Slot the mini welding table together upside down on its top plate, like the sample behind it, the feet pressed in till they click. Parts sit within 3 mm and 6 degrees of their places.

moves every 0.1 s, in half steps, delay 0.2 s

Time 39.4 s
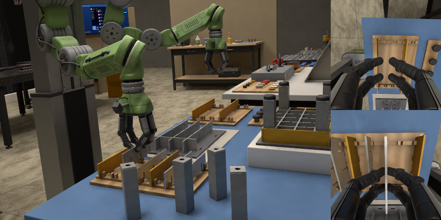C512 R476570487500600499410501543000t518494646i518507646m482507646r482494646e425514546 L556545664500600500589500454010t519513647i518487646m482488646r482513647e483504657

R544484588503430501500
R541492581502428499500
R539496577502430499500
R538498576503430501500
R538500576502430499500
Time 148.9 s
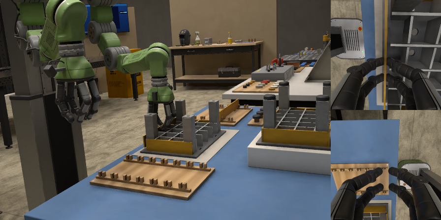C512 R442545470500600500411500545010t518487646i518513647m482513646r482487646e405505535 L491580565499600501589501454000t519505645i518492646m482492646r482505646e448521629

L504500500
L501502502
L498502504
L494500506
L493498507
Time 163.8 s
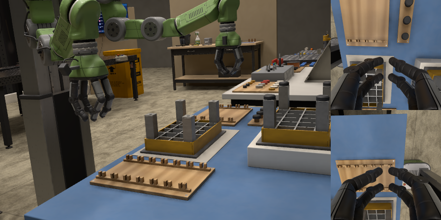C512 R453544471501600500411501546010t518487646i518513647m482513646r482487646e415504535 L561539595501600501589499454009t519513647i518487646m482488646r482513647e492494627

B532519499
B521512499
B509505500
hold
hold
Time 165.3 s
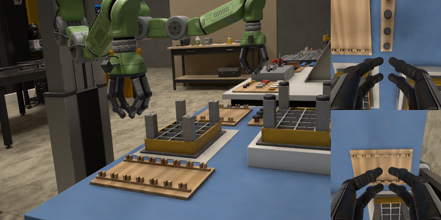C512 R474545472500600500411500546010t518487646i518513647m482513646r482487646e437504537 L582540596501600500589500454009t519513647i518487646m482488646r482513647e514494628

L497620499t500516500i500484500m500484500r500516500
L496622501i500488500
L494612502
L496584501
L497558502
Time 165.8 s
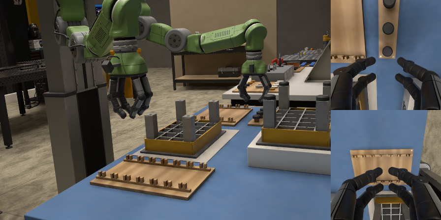C512 R474545472500600500411500546010t518487646i518513647m482513646r482487646e437504537 L582569595499600501589501454043t519530647i518471646m482471646r482529647e513506628

L498528501
L499508503
hold
hold
L503508501497498499500
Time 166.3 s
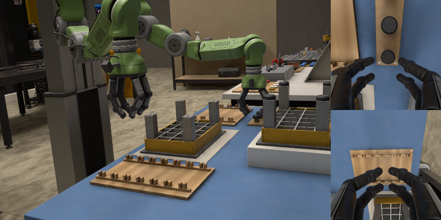C512 R474545472500600500411500546010t518487646i518513647m482513646r482487646e437504537 L582580595500600501589500454045t519531647i518469646m482469646r482530647e512511628

L506516498
L504520499
L501520502
L498516501
L498510501
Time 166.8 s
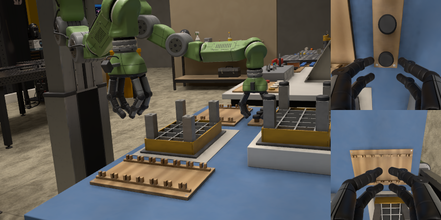C512 R474545472500600500411500546010t518487646i518513647m482513646r482487646e437504537 L583583595500600500589500455045t519531647i518469646m482469646r482530647e513511628

hold
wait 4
Lt500496500i500503500m500503500r500497500
L498500501500502500500t500491500i500508500m500508500r500491500
Lt500487500i500512500m500512500r500488500
Lt500487500i500512500m500512500r500488500
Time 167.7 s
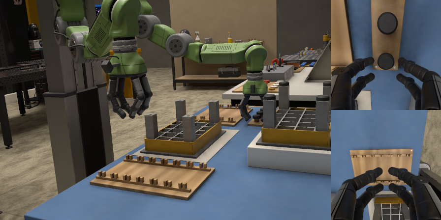C512 R474545472500600500411500546010t518487646i518513647m482513646r482487646e437504537 L583585595500600499589500455045t519530647i518470646m482470646r482530647e513512628

L499498503t500494500i500510500m500510500r500495500
Lt500500499i500499499m500505500r500495500
Lt500490496i500511496m500507497r500492497
Lt500477491i500528488m500522489r500475489
L498494501t500467484i500541478m500534479r500464478
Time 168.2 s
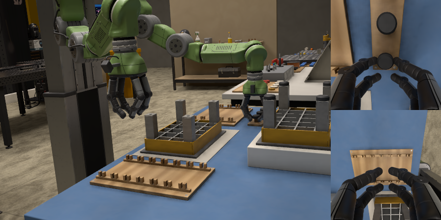C512 R474545472500600500411500546010t518487646i518513647m482513646r482487646e437504537 L583585595500600500589500454028t519521648i518477648m482484647r482518647e514511628

L497486502t500466482i500545474m500532479r500467478
L497464502t500469484i500543477m500525485r500475484
L496438501t500471485i500541479m500522487r500478486
L490408495t500473487i500539481m500520489r500479488
L483386485t500474487i500538481m500519489r500481488
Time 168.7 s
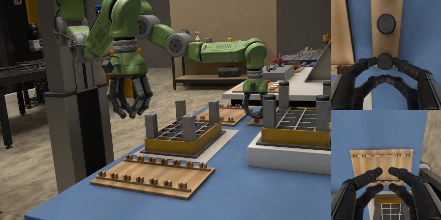C512 R474545472500600500411500546010t518487646i518513647m482513646r482487646e437504537 L583582594500600499589499454025t519518647i518477647m482495641r482505641e513511628

L468386466t500474488i500537482m500519490r500481489
L452398448t499475488i500536483m500518490r500482490
L436422432
L423446419
L416470411
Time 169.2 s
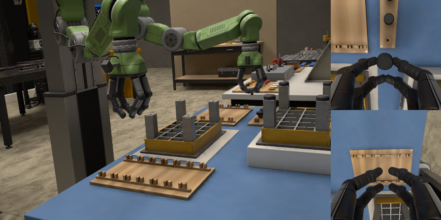C512 R474545472500600500411500546010t518487646i518513647m482513646r482487646e437504537 L576555587501600499589499454025t519518647i518477647m482494642r482505642e509505626

L411486407t501476489i500535484m500517491r500483490
L411494407
L411498407
L414498408
L412500409
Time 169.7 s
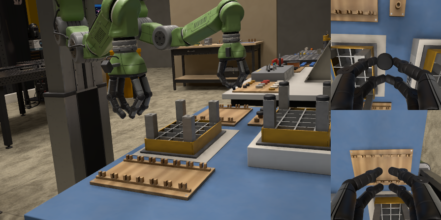C512 R474545472500600500411500546010t518487646i518513647m482513646r482487646e437504537 L554547563501600500589499454025t518518647i518477647m482494642r482505642e501503617

L412500409
L412500409
L413500411
L414504412e476480444
L422512420
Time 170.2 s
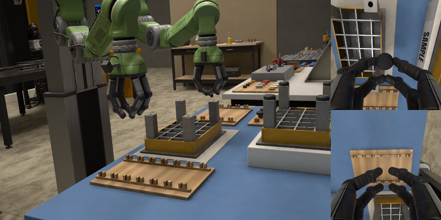C512 R474545472500600500411500546010t518487646i518513647m482513646r482487646e437504537 L530548538500600500589500454025t519518647i518477647m482494642r482505642e494502604

L435520433
L458528458
L480530480
L492520495
hold
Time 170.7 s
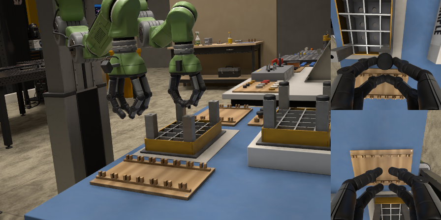C512 R474545472500600500411500546010t518487646i518513647m482513646r482487646e437504537 L511552518500600501589500454025t519518647i518477647m482494642r482505642e488498591

hold
hold
hold
hold
L502498503
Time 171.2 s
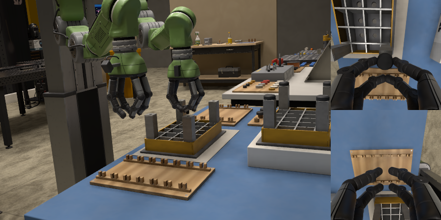C512 R474545472500600500411500546010t518487646i518513647m482513646r482487646e437504537 L510555517500600500589500454025t519518647i518477647m482494642r482505642e487499591

hold
hold
hold
L499500503
L499504503
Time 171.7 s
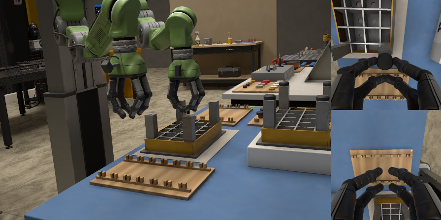C512 R474545472500600500411500546010t518487646i518513647m482513646r482487646e437504537 L511555517500600499589500454025t519518647i518477647m482494642r482505642e487499591

L499508503
L499508503
L499508503
L499510503
L499510503
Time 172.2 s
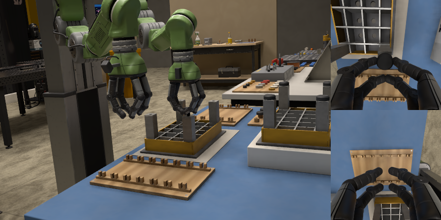C512 R474545472500600500411500546010t518487646i518513647m482513646r482487646e437504537 L511557517500600500589500454025t519518647i518477647m482494642r482505642e487500591

L499510503
L499510503
L498510504
L498510504
L499514503
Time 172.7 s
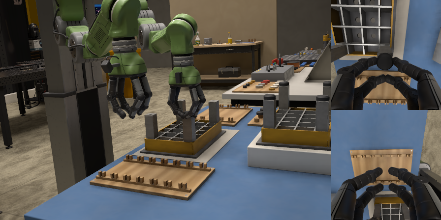C512 R474545472500600500411500546010t518487646i518513647m482513646r482487646e437504537 L511560517500600500589500454025t519518647i518477647m482494642r482505642e487501591

L499518503
L499522506
L499524506
Lt499475488i500537483m500518490r500482489
Lt499474488m500519489r500481489
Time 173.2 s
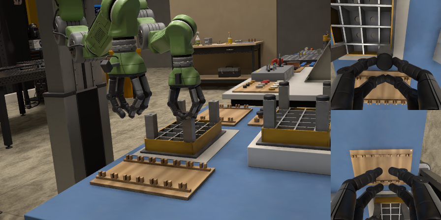C512 R474545472500600500411500546010t518487646i518513647m482513646r482487646e437504537 L511561516500600499589499454025t519518646i518477646m482494642r482505642e487501590

Li500539482m500520488r500480488
Lt500474487i500539481m500521488r500479487
L500514507t500486494i500522493m500511494r500489494
L500500507t501500500i500501500m500500501r500499500
L499494506t500501500i500499500m500499500r500501500
L499494503t500501500i500499500m500498500r500501500
L499482506t500501500i500499500r500502500
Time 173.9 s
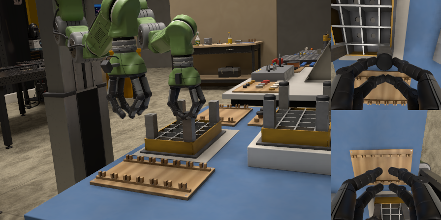C512 R474545472500600500411500546010t518487646i518513647m482513646r482487646e437504537 L511560517500600500589500454026t518518646i518476646m482494642r482505642e487500590

L500462507t500502500i500499500m500498500r500502500
L515452523t500509500i500492500m500486502r500515502
L538458551t500510500i500491500m500481504r500519503
L562472577i500494500m500482503r500519503
L578484595i500499500m500488502r500512502
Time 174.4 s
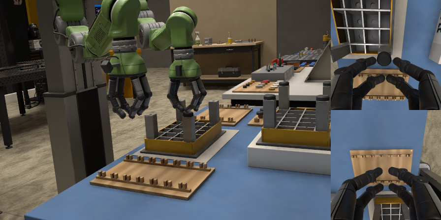C512 R474545472500600500411500546010t518487646i518513647m482513646r482487646e437504537 L512554518500600499589499454034t519522647i518472647m482490643r482510643e488500592

L586492604i500502500
L588496605i500503500m500496501r500503501
L588498605
L586500606
L586500606r500501500
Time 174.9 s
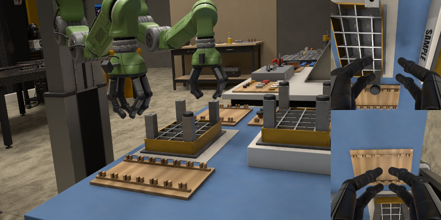C512 R474545472500600500411500546010t518487646i518513647m482513646r482487646e437504537 L533549542500600498589499454046t519530647i518468647m482471646r482529646e494504608

L588500605
L588500605
L588502605
L589502607
L588502605
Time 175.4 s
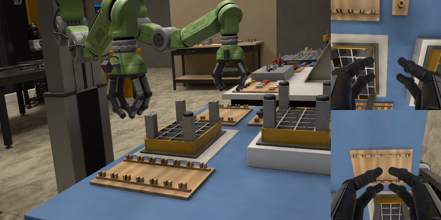C512 R474545472500600500411500546010t518487646i518513647m482513646r482487646e437504537 L557549570500600499589500454045t519530647i518469647m482470647r482530647e501504621

L584514603
L582534600
L572560589
L559586572
L540606550
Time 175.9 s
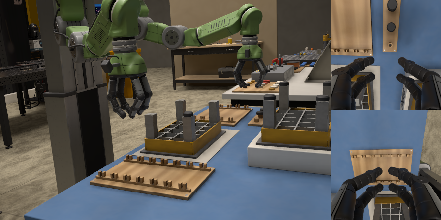C512 R474545472500600500411500546010t518487646i518513647m482513646r482487646e437504537 L581553598499600499589500454045t519530647i518469647m482470647r482530647e512503630

L520612527
L505600511
L499574503
L497544499
L496518498
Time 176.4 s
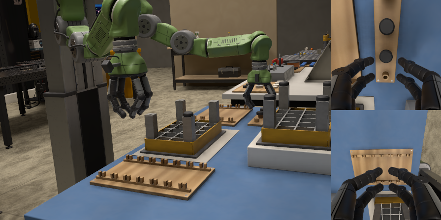C512 R474545472500600500411500546010t518487646i518513647m482513646r482487646e437504537 L591580609499600500589501454045t519530647i518469647m482470647r482531647e518509633

hold
hold
L498498501
hold
Lt500497500i500503500m500503500r500497500
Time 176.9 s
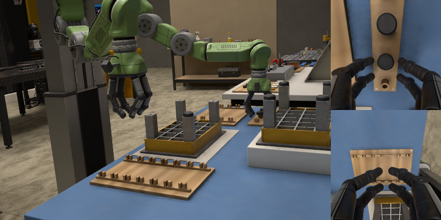C512 R474545472500600500411500546010t518487646i518513647m482513646r482487646e437504537 L590585609500600500589500454045t519530647i518469647m482470647r482531647e518511633

Lt500491500i500508500m500508500r500492500
Lt500488500i500512500m500512500r500488500
Lt500488500i500512500m500512500r500488500
Lt500497499i500505499m500505499r500495499
Lt500485493i500523490m500520491r500480491
L498500501t500473486i500540478m500534480r500466480
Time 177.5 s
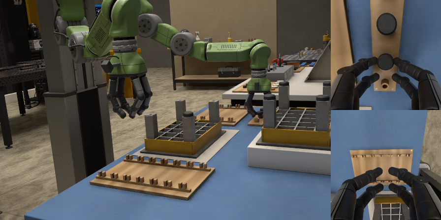C512 R474545472500600500411500546010t518487646i518513647m482513646r482487646e437504537 L591585609500600500589500454028t519521648i518477648m482481647r482519647e518511633

Lt500466481i500546471m500539474r500461474
Lm500527482r500473482
L498494501t500465481i500547470m500528482r500472482
L498486501
L498464501
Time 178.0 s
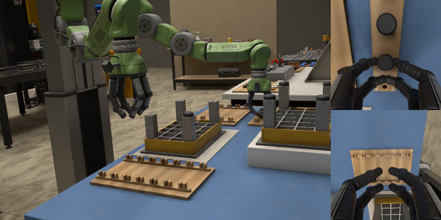C512 R474545472500600500411500546010t518487646i518513647m482513646r482487646e437504537 L591586609500600500589500454024t519519645i518479646m482495640r482505640e518511633

L496438501
L490408495
L480388487
L461386473m500529480r500472480
L441398460
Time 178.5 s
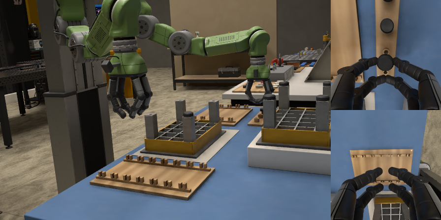C512 R474545472500600500411500546010t518487646i518513647m482513646r482487646e437504537 L589569608501600499589499454024t519519645i518479646m482495640r482505640e516509634

L420424447
L406446437
L400470431
L395486427
L394496428
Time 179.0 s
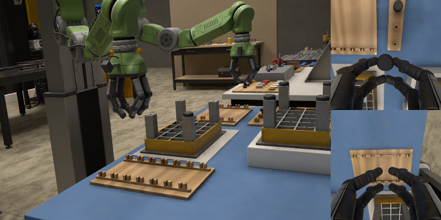C512 R474545472500600500411500546010t518487646i518513647m482513646r482487646e437504537 L570548595502600499589498454024t519519645i518479646m482495640r482505640e505505631

L394500428
L394502428
L393500427
L393500427
L394500428
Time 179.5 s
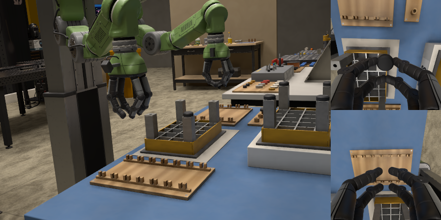C512 R474545472500600500411500546010t518487646i518513647m482513646r482487646e437504537 L541547575501600500589499454024t519519645i518479646m482495640r482505640e491508628

L394500428
L394500428
L394500428
L394500428
L394502428
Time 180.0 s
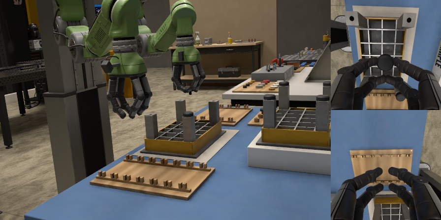C512 R474545472500600500411500546010t518487646i518513647m482513646r482487646e437504537 L513547555501600500589499454024t519519645i518479646m482495640r482505640e482509622

L396506432
L405514438
L419520445
L447528466
L473530484
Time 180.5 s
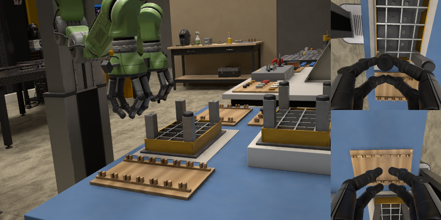C512 R474545472500600500411500546010t518487646i518513647m482513646r482487646e437504537 L486550536501600500589500454024t519519645i518479646m482495640r482505640e475510610

L489520498t499467482i501548469
Le501476504
L501500504500500500500
L499500503
hold
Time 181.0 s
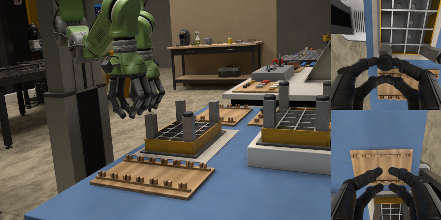C512 R474545472500600500411500546010t518487646i518513647m482513646r482487646e437504537 L481555532500600500589500454024t518519645i518479646m482495640r482505640e473513607

hold
hold
L501500504
L502504506
L502508506
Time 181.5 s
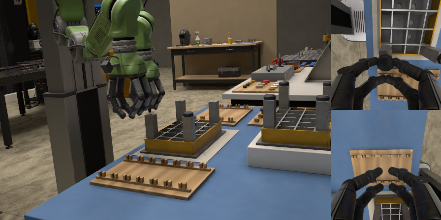C512 R474545472500600500411500546010t518487646i518513647m482513646r482487646e437504537 L480555532500600500589500454024t518519645i518479646m482495640r482505640e473513607

L501510504
L499510503
L499510503
L498510504
L499508503
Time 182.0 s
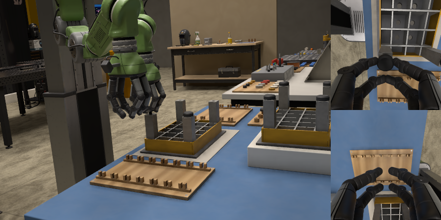C512 R474545472500600500411500546010t518487646i518513647m482513646r482487646e437504537 L481558533500600500589500454024t518519645i518479646m482495640r482505640e473514607

L499510503
L499510503
L499510503
L499514503
L499518503
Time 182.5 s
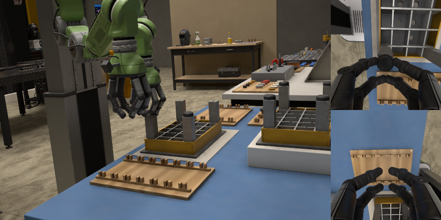C512 R474545472500600500411500546010t518487646i518513647m482513646r482487646e437504537 L481560533500600500589500454024t518519645i518479646m482495640r482505640e473515608

L499522503
L499522506
L500522507t501466481i500547471
hold
hold
